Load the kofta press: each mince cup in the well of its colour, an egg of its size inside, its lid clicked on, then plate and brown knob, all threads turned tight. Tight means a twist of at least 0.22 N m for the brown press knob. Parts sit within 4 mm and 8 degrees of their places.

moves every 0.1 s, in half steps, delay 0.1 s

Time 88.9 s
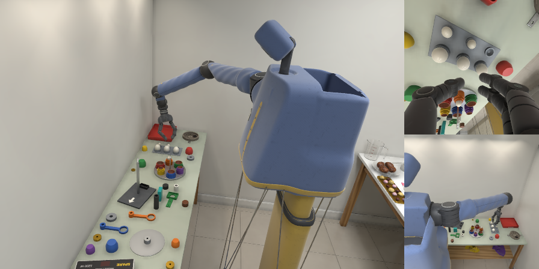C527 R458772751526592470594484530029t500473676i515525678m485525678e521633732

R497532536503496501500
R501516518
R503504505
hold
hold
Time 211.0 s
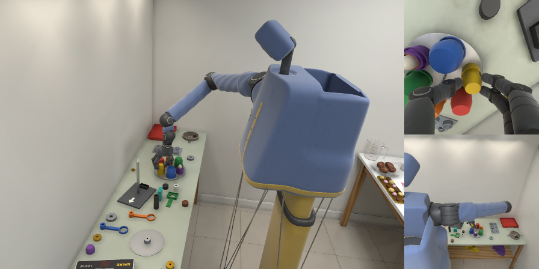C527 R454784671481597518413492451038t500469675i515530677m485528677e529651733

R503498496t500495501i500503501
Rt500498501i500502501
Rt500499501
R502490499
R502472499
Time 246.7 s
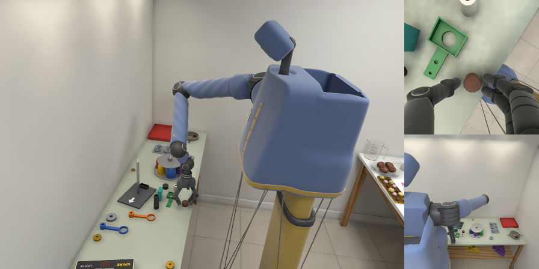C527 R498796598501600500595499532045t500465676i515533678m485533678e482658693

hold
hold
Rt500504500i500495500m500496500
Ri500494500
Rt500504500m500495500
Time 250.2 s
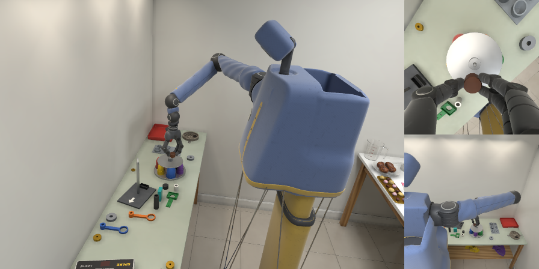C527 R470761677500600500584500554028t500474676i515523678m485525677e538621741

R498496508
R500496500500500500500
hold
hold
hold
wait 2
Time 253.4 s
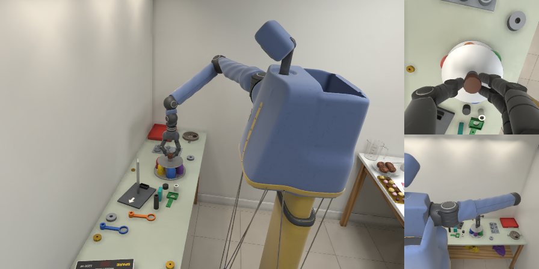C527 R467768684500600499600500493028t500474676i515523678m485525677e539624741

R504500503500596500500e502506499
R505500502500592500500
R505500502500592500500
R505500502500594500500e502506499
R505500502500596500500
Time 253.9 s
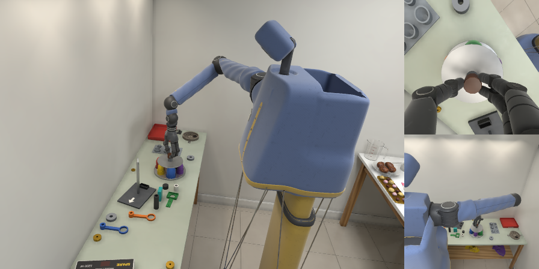C527 R467768684500600500557500418028t500474676i515523678m485525677e541626742

R506500499500594500500
R506500499500594500500
R506500499500594500500e503504501
R506500499499594498500t500522491
R505500497499592498500
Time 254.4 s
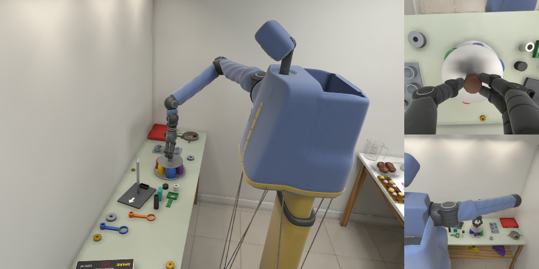C527 R468768684499600500473500404028t500475676i515523678m485526677e542627742

R505500497500594500500
R505500497502594499500e500506500
R505500497502594499500
R504500498500592500500
R504500498500592500500e500502500
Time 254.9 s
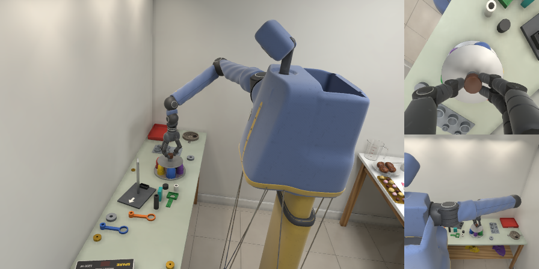C527 R468768683500600500408500460028t500475676i515523678m485526677e542628742

R504500498500594500500
R503500496500594500500
R504500498500588500500
R502500499500574500500
R504500498500552500500e497500499
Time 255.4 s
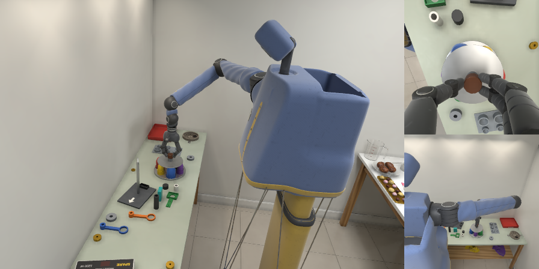C527 R468768683499600500409500542028t500475676i515523678m485526677e543630742

R504500498500526500500
hold
hold
R502496499
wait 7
Ri500480493
R504498498500498500500t500511496i500490497m500490497
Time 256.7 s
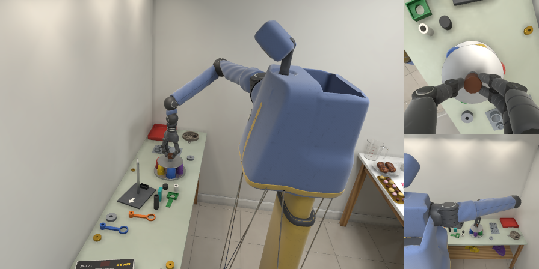C527 R468768683500600500418500557028t500474676i515523678m485526677e542629742

R504500498500494500500t500501500i500499500m500499500
R504500500500486500500t500499500i500501500m500501500
R504500500500474500500t500498500i500503500m500503500
R504500500502456499500t500497500i500503500m500504500
R504498498502438499500t500497500i500503500m500504500
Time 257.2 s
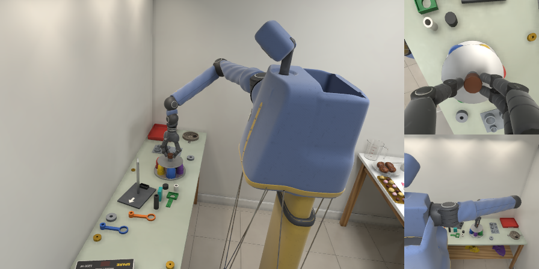C527 R468769683500600500410500543034t500471676i515527679m485528677e542629742

R504498498500424500500m500501500
R504496498500412500500t500499500e501492502
R502496499500408500500i500500499
R502496499500408500500
R503498501500406500500t500499500i500503500m500501500e501494502
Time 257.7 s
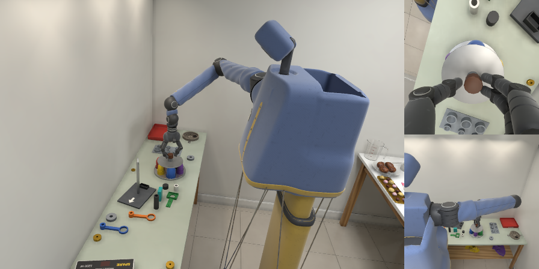C527 R468769683500600500405500467038t500469676i515529678m485530678e542628742

R503496501500406500500i500502500
R500496500500406500500
R500496500500406500500
R500496500500408500500t500499500e495494498
R500496500501408502500
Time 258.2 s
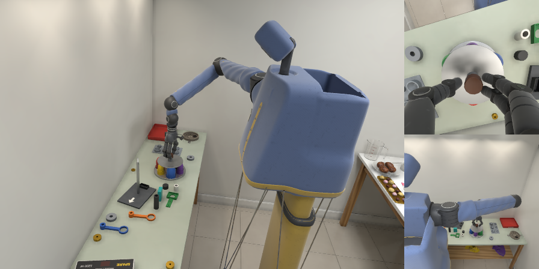C527 R468769684500600500467500405041t500468676i515531678m485531678e542628742

R499496498501408502500
R501498497500406500500e495496498
R499498498500406500500
R499498498500408500500
R501496497500408500500e495496498
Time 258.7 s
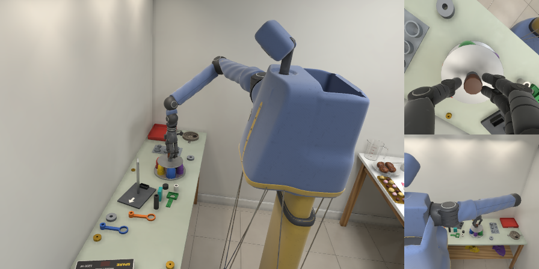C527 R468769684500600500553500415041t500467676i515531678m485531678e540626742

R499496498501408502500
R499496498501408502500
R501496497500408500500e492492498
R500496496500406500500
R500496496501408502500
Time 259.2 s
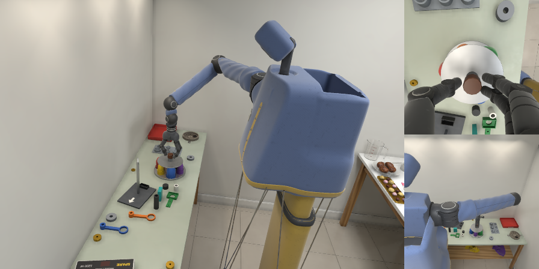C527 R467769684500600500599500488041t500467676i515531678m485531678e539624741

R502498495501408502500
R503498496500408500500e492492498
R503496496500414500500
R502496495500428500500
R503498496500450500500
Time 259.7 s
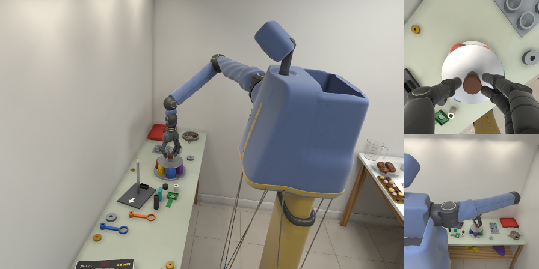C527 R467769683500600500575500567041t500467676i515531678m485531678e537622741

R503498496500480500500
R504496498
hold
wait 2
Rt500503500i500496500m500497500
R503498496t500510500i500490500m500490500
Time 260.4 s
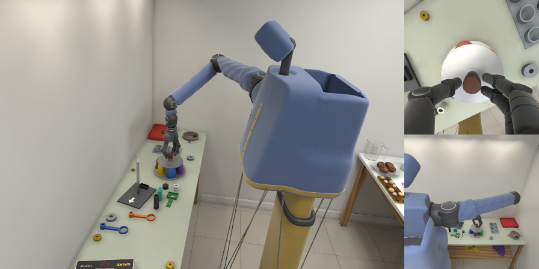C527 R467769683500600500564500577041t500467676i515531678m485531678e537622741

R503498496500502500500t500505499i500495499m500496499
R503496496500506500500t500499500i500498500m500499500
R502496499501518502500t500504499i500497499m500497499
R502496499501532502500t500514496i500490497m500489497
R502496499500552500500t500522493i500484495m500483495e496500497
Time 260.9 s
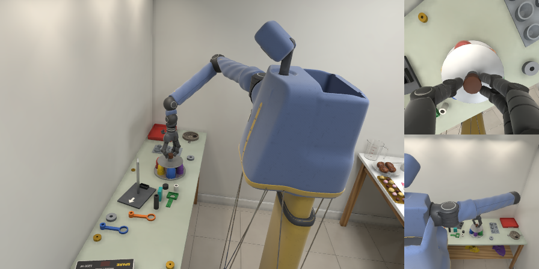C527 R467769683500600500569500573033t500471676i515525678m485528678e538623741

R502496499500570500500t500518494i500487496m500486496
R502496499500584500500t500519493i500487496m500485496
R502496499500592500500t500522491i500484494m500482494
R502496499500596500500t500523491i500483494m500481494
R502494499500596500500m500481494e503504501
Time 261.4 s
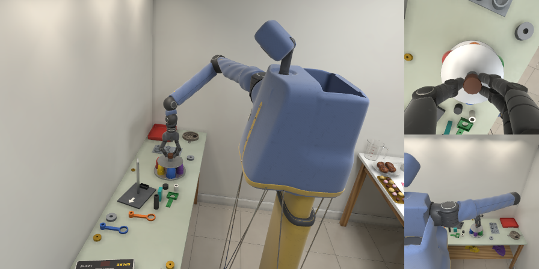C527 R467769683500600500599500513028t500474676i515523677m485526677e538624741

R502494499500596500500
R502496499501594502500
R502496499501594502500e505504502
R502494499500594500500
R502494499500596500500
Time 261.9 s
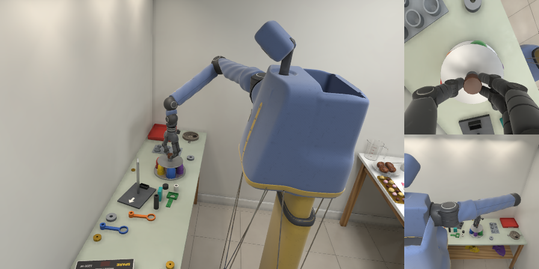C527 R467769684500600500571500429027t500474676i515523677m485526677e539625741

R502496499502596499500
R502496499502594499500e504502503
R502494499501596502500
R502496499501596502500
R502496499500594500500
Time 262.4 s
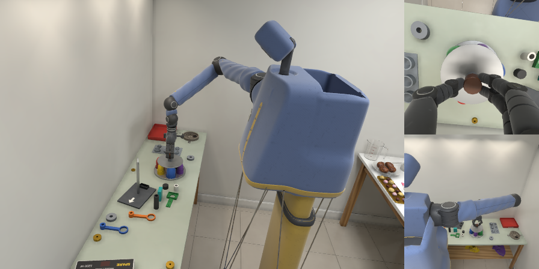C527 R468769684500600499487499401027t500475676i515523677m485526677e541627742

R502496499502594499500e497502499
R502496499502596499500
R502496499502596499500
R502496499500596500500
R502496499500596500500e499504498
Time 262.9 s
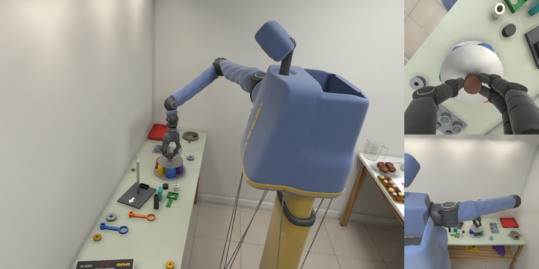C527 R468769683500600500414500449027t500475676i515523677m485526677e542629742

R502496499502594499500
R502496499502594499500
R502496499500592500500
R503496501500580500500e500500500
R503496501499564498500
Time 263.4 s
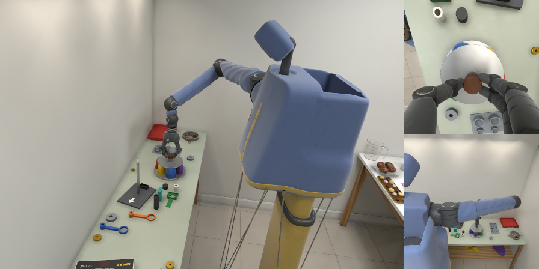C527 R468769683499600500407499536027t500474676i515523677m485526677e542630742

R503496501499534498500
R503496501500510500500
hold
hold
R502496499500500500500
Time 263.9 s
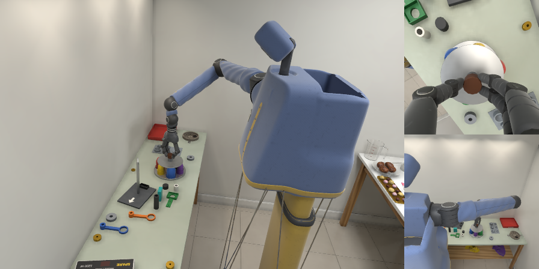C527 R468769683499600500422500562027t500474676i515522677m485526677e542630742

hold
hold
hold
R503496501499494498500t500514495i500490497m500489497
R504496503499488498500t500502500i500498500m500498500
R505496502500478500500t500499500i500501500m500501500
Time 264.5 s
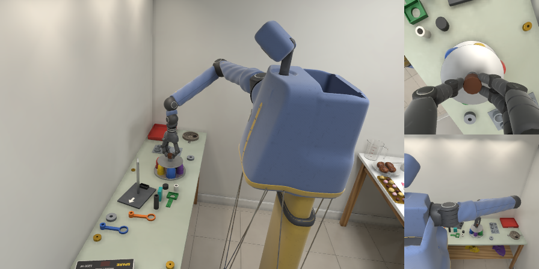C527 R468769683500600500421500561028t500474676i515523677m485526677e542630742

R505496502502466499500t500498500i500502500m500503500
R505496502502446499500t500498500i500503500m500504500
R503496501500428500500t500497500i500506500m500505500
R502496499500416500500t500496499i500506499m500503500e497496499
R502498499500410500500t500497500i500505500
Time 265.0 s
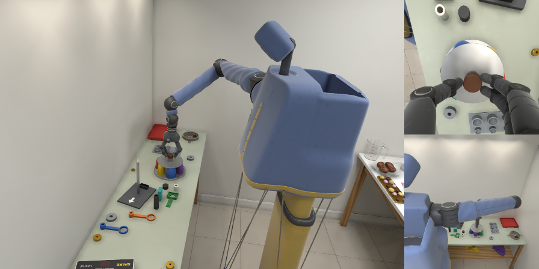C527 R468769684500600500401500517038t500469677i515529678m485531678e543630742

R501496497500408500500i500502500
R504498498500408500500e497496499
R502498499500408500500
R500496500500406500500
R502496499500408500500e495492498
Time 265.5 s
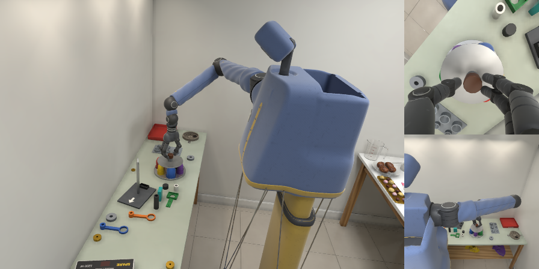C527 R468769684500600500425500434042t500467677i515532678m485531678e542628742

R502496499500408500500
R499496498501408502500
R501498497501408502500
R501496497500408500500e495496498
R501496497500408500500
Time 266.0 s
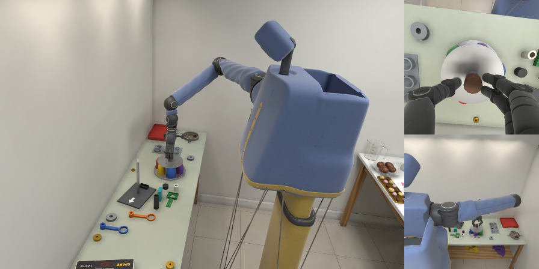C527 R468769684500600500503500400042t500467677i515532678m485531678e541627742

R499496498500408500500
R501498497500408500500e492494498
R501496497501408502500
R501496497501408502500
R501496497500406500500e495494498
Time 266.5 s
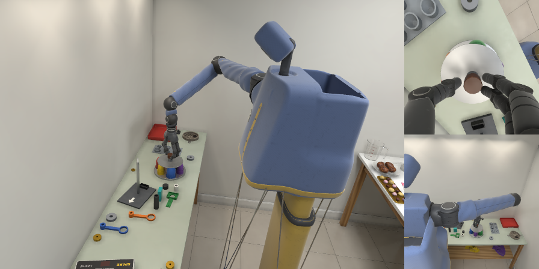C527 R467769684500600500580500440042t500467677i515532678m485531678e539625741

R503498496500408500500
R503498496501408502500
R503498496501408502500e494498497
R501496497500408500500
R500494496500410500500
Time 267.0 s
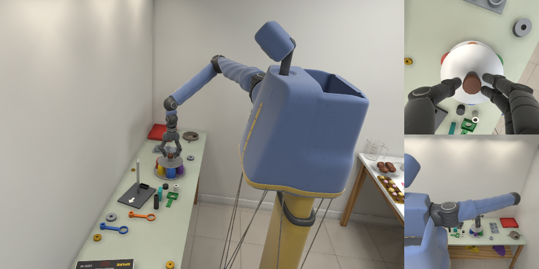C527 R467769683500600500597500523042t500467677i515532678m485531678e538624741

R502496495500420500500e495494498
R503496496500440500500
R504496498501466502500
R504498498
hold
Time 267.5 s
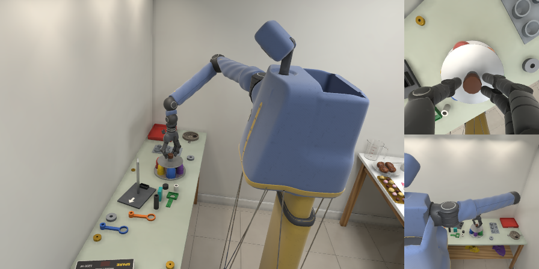C527 R467769683500600500570500572042t500467677i515532678m485531678e537623741

hold
R503496496500502500500t500504500i500496500m500497500
Rt500511500i500489500m500490500
R504496498500502500500t500506498i500496499m500496499
R504496498500506500500t500502500i500498500m500499500
R502498499500518500500t500506498i500496499m500497499
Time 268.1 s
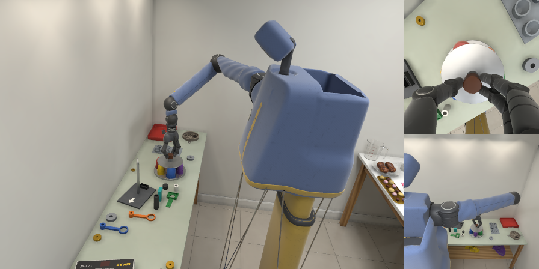C527 R467769683500600500571500571031t500473677i515526678m485526678e537623741

R502496499500532500500t500516495i500489497m500489497
R502496499500552500500t500524491i500482495m500483495
R502496499500572500500t500526489i500481493m500482494e500502500
R503496501500584500500t500525490i500481494
R503496501500592500500i500482494m500484495
